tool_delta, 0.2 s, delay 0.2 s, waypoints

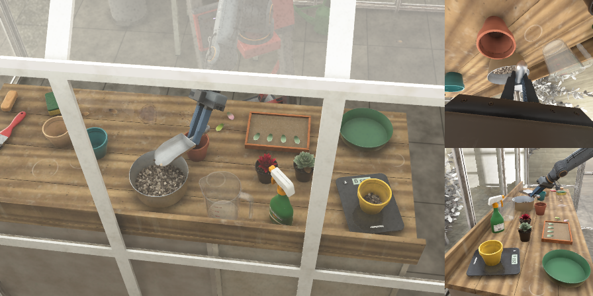R -146 1371 1183, -36 71 -61, 64 -29 -71, 17. Camera 1522, -3 77 64, 100 4 0

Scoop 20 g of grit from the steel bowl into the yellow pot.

R495506496504505507483
